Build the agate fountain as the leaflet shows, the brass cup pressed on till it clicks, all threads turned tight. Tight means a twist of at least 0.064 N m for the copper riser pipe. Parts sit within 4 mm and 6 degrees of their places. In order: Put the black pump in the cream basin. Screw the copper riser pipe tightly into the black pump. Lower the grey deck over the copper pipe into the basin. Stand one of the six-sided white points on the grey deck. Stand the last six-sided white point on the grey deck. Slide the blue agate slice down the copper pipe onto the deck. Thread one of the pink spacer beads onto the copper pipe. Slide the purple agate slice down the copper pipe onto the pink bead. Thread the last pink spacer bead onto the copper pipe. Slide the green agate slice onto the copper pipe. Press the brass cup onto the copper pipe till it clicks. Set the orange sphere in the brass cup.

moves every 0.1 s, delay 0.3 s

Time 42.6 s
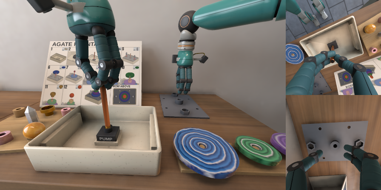C520 R539534362500600500494500400054t500464645i512535646m488535646e586472304 L477514305500600500418500557000t500509645i512497644m488488647e405457282 E491521

L500500503500558501500
L501500503500558501500
L502500502500557500500
L503500502500557500500
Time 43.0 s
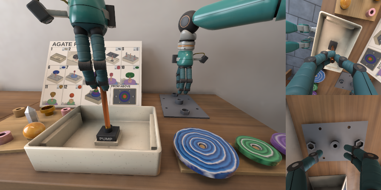C520 R539534362500600500494500400054t500464645i512535646m488535646e586472304 L477514307500600500489500599000t500510645i512497644m488488647e406459282 E491521

L503500501500558500500
L503500500500557501500
L503500500501557501500
L503500500500557500500
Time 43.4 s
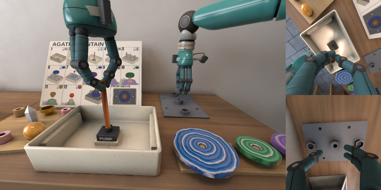C520 R539534362500600500494500400054t500464645i512535646m488535646e586472304 L478515308500600500569500573000t500510645i512497644m488488647e407461282 E491521

L503500499500558500500
L502500498500558500500
L502500498500557500500
L502500497500557501500
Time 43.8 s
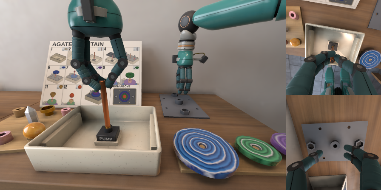C520 R539534362500600500494500400054t500464645i512535646m488535646e586472304 L479515307500600500600500496000t500510645i512497644m488488647e408462283 E491521

L501500497500557501500
L500500497500558500500
L500500497499557500500e498499499
L499500497500557501500
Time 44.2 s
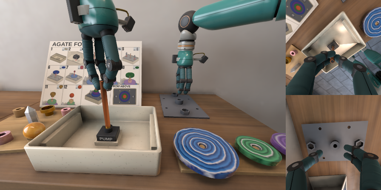C520 R539534362500600500494500400054t500464645i512535646m488535646e586472304 L480515306499600500562501421000t500510645i512497644m488488647e408464284 E491521

L499500498500557501500
L498500498499557500500
L497500498499556500500
L497500499500546500500
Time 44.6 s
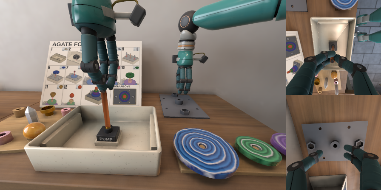C520 R539534362500600500494500400054t500464645i512535646m488535646e586472304 L480515305499600501480501402000t500509645i512497644m488488647e408464283 E491521

L498500500500533500500t500496498m500507497
L499500500500517501500t500499499m500502499
Lt500501500i500499500m500499500
L500500500500501500500t500502500i500497500m500498500
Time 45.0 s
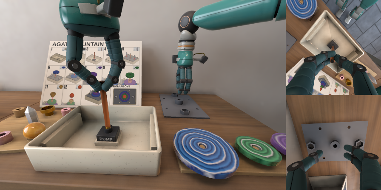C520 R539534362500600500494500400054t500464645i512535646m488535646e586472304 L479515305500600500419500441000t500510645i512497644m488488647e407465283 E491521

Lt500503500i500496500m500497500
Lt500504500i500495500m500496500
Lt500506501i500489502m500494500
Lt500506501i500489503m500496500
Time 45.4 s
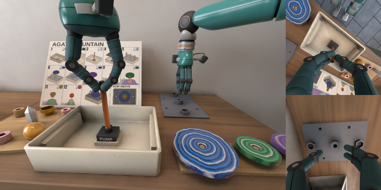C520 R539534362500600500494500400054t500464645i512535646m488535646e585472304 L478515305500600500414500449003t500512645i512496644m488486647e407466283 E491521

Li500491502
Li500495501
hold
Lm500501500
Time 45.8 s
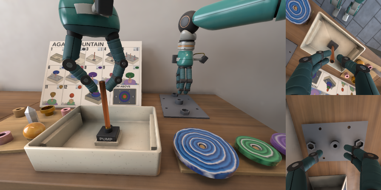C520 R539534362500600500494500400054t500464645i512535646m488535646e585472304 L478515305500600500414500449017t500518645i512486646m488481647e407466283 E491521

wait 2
L501500500500488500500
L502500500500474500500
L502500501500460500500
L502500501500449500500
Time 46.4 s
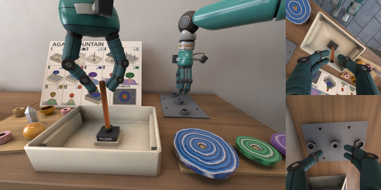C520 R539534362500600500494500400054t500464645i512535646m488535646e586472304 L478515305500600500415500447020t500519646i512482646m488482647e407466283 E491521

L502500501500444499500
L502500502500443499500e500495500
L502500503500442500500
L501499503500442500500
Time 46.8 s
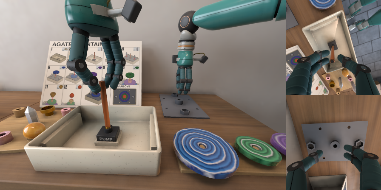C520 R539534362500600500494500400054t500464645i512535646m488535646e585472304 L479515305499600500464500407020t500519646i512482646m488482647e408465283 E491521

L500500503500443500500
L500500503501443500500
L499500502501443499500
L499500502500443499500
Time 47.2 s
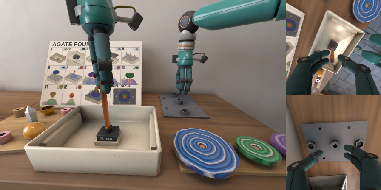C520 R539534362500600500494500400054t500464645i512535646m488535646e585472304 L480515306500600500548500412020t500519646i512482646m488482647e409464284 E491521

L498500502500443500500
L497500501500442500500e498494499
L497500501500442499500
L497500501500443499500
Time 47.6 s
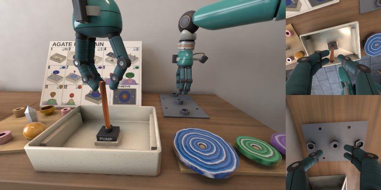C520 R539534362500600500494500400054t500464645i512535646m488535646e586472304 L480515307500600500598500479020t500519646i512482646m488482647e408463283 E491521

L497500500500443500500
L497500499500443500500
L498500498500443500500
L498500498500442500500
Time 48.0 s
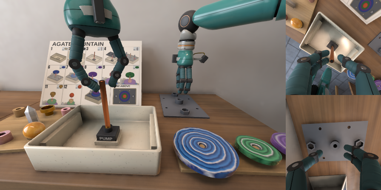C520 R539534362500600500494500400054t500464645i512535646m488535646e586472304 L478515308500600500580500560020t500519646i512482646m488482647e407461283 E491521

L498500498500442500500e498493498
L499500497500443500500
L500499497500443500500
L500500497500443499500
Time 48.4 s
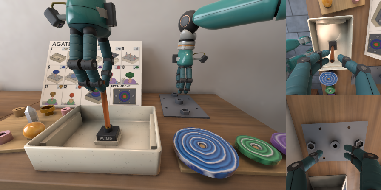C520 R539534362500600500494500400054t500464645i512535646m488535646e586472304 L477515307500600500506500600020t500519646i512482646m488482647e406460282 E491521

L501500497500443499500
L501500497500445500500
L502500498500454500500
L502500499500467500500t500495500i500504501m500505500
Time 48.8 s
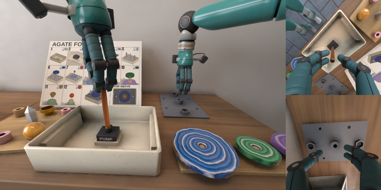C520 R539534362500600500494500400054t500464645i512535646m488535646e585472304 L477515306500600500428500570020t500519646i512482646m488482647e405458282 E491521

L501500500500482500500t500494500m500506500
Lt500494500i500505500m500506500
Lt500494500i500506500m500506500
Lt500494500i500506500m500506500
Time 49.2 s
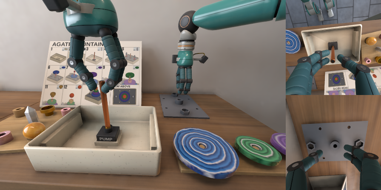C520 R539534362500600500494500400054t500464645i512535646m488535646e585472304 L478515305500600500401500517016t500517646i512484647m488484647e406457282 E491521

Lt500499500i500506500m500501500
Li500506499m500501499
Lt500495498i500502499m500505498
Lt500492497i500503498m500508497
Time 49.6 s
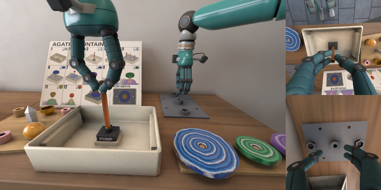C520 R539534362500600500494500400054t500464645i512535646m488535646e585472304 L478515305500600500401500514005t500511646i512490647m488488648e406457282 E491521

Lt500489495i500504497m500510496
L499500500500502500500t500490496
L499500500500512500500m500511496
L499500501500525500500t500492497i500501500e498498499
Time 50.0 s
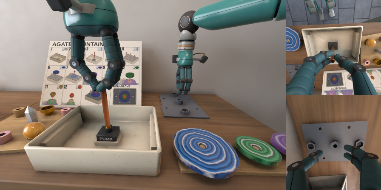C520 R539534362500600500494500400054t500464645i512535646m488535646e586472304 L478515305500600500401500514002t500510646i512495646m488488647e406457282 E491521

L499500502500540500500
L499500502500551501500
L499500502500556501500
L499500503500557500500
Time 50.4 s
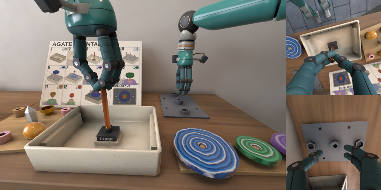C520 R539534362500600500494500400054t500464645i512535646m488535646e586472304 L477515305500600500408500540000t500509645i512497644m488488647e406457282 E491521

L500500503500557500500
L501500503500557501500
L502500502500557501500
L502500502500557500500
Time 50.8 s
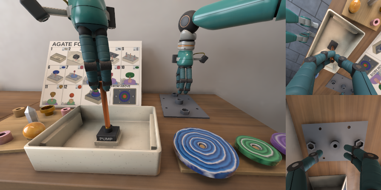C520 R539534362500600500494500400054t500464645i512535646m488535646e586472304 L477515306500600500468500595000t500509645i512497644m488488647e405459282 E491521

L502500502500558500500
L502500501500558501500
L503500501500557501500e503500501
L503500500500557500500
